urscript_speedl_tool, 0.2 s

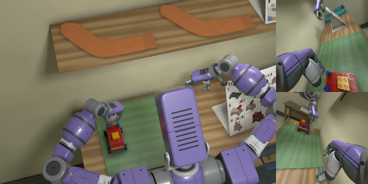R 282 1350 1008, 0 100 0, -97 0 23, 25, tips 16 19 106, 16 74 108, 6 43 74, -10 40 66. L -96 1415 877, -1 100 0, -69 -1 -72, 0, tips 21 -44 80, 17 -48 125, 6 -44 74, -10 -40 66. Base. Camera 2361, 0 81 59, 100 0 0

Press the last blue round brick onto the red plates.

speedl(in_tool([0.000, 0.000, 0.000, 0.00, 0.00, 0.00]), a=5) # right
rq_move(189) # right
set_thumb([0.000, 0.000, 0.000]) # right
set_index([0.000, 0.000, 0.000]) # right
set_middle([0.000, 0.000, 0.000]) # right
set_ring([0.000, 0.000, 0.000]) # right
speedl(in_tool([-0.006, -0.001, -0.002, 0.00, 0.00, 0.00]), a=5) # left
rq_move(255) # left
set_thumb([0.000, 0.000, 0.000]) # left
set_index([0.000, 0.000, 0.000]) # left
set_middle([0.000, 0.000, 0.000]) # left
set_ring([0.000, 0.000, 0.000]) # left
set_base([0.000, 0.000, 0.00])
